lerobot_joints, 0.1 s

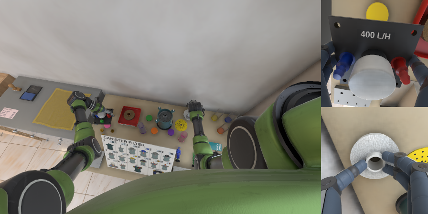R joints 16 -7 87 -14 -41 -158, 451 -342 41, 0 0 -100, -86 50 0, 23, tips 0 -20 144, 12 20 146, -12 19 146. L joints 15 23 61 35 -104 63, 563 285 111, 0 0 -100, -26 -97 0, 113, tips 0 64 146, 12 -66 147, -12 -66 147. Torso joints 759. Base. Head -14 63. Camera 96 -15 984, 44 -11 -89, -25 -97 0
{"right_j1.pos": 15.8, "right_j2.pos": -7.3, "right_j3.pos": 86.9, "right_j4.pos": -13.7, "right_j5.pos": -41.2, "right_j6.pos": -158.4, "right_grip.pos": 18, "right_thumb_x.pos": 0.0, "right_thumb_y.pos": -20.4, "right_thumb_z.pos": 144.4, "right_index_x.pos": 11.5, "right_index_y.pos": 19.8, "right_index_z.pos": 146.2, "right_middle_x.pos": -11.5, "right_middle_y.pos": 19.4, "right_middle_z.pos": 146.4, "left_j1.pos": 14.8, "left_j2.pos": 22.6, "left_j3.pos": 61.4, "left_j4.pos": 34.8, "left_j5.pos": -103.7, "left_j6.pos": 62.5, "left_grip.pos": 90, "left_thumb_x.pos": 0.0, "left_thumb_y.pos": 63.9, "left_thumb_z.pos": 145.9, "left_index_x.pos": 11.5, "left_index_y.pos": -66.3, "left_index_z.pos": 146.9, "left_middle_x.pos": -11.5, "left_middle_y.pos": -66.3, "left_middle_z.pos": 146.6, "t1.pos": 758.5, "forward.pos": 0.0, "left.pos": 0.0, "turn_left.pos": 0.0, "pan.pos": -14.4, "tilt.pos": 62.9}

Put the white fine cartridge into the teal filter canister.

{"right_j1.pos": 15.6, "right_j2.pos": -8.9, "right_j3.pos": 95.8, "right_j4.pos": -12.2, "right_j5.pos": -48.4, "right_j6.pos": -160.5, "right_grip.pos": 7, "right_thumb_x.pos": 0.0, "right_thumb_y.pos": -11.8, "right_thumb_z.pos": 141.7, "right_index_x.pos": 11.5, "right_index_y.pos": 12.8, "right_index_z.pos": 144.3, "right_middle_x.pos": -11.5, "right_middle_y.pos": 11.3, "right_middle_z.pos": 143.7, "left_j1.pos": 14.8, "left_j2.pos": 22.6, "left_j3.pos": 61.7, "left_j4.pos": 34.9, "left_j5.pos": -103.9, "left_j6.pos": 62.7, "left_grip.pos": 78, "left_thumb_x.pos": 0.0, "left_thumb_y.pos": 18.1, "left_thumb_z.pos": 144.9, "left_index_x.pos": 11.5, "left_index_y.pos": -31.1, "left_index_z.pos": 149.0, "left_middle_x.pos": -11.5, "left_middle_y.pos": -31.1, "left_middle_z.pos": 148.7, "t1.pos": 758.7, "forward.pos": 0.0, "left.pos": -0.1, "turn_left.pos": 0.0, "pan.pos": -14.3, "tilt.pos": 62.9}
